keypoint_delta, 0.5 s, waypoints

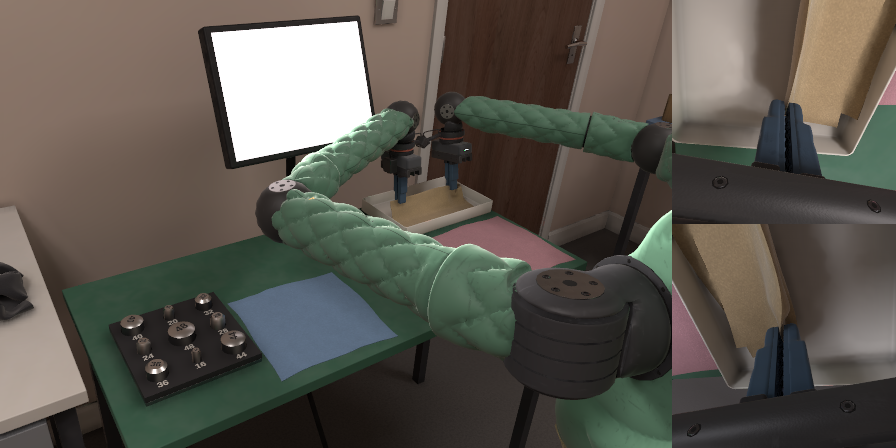R 343 666 1468, 11 98 -16, -53 19 83, 3. L 192 664 1370, 7 99 -10, 53 -12 -84, 2. Base. Camera 727, 2 48 88, 100 -4 0

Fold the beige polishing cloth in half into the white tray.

R490514516497501504502500496 L501514498476504537481497530 B500500500
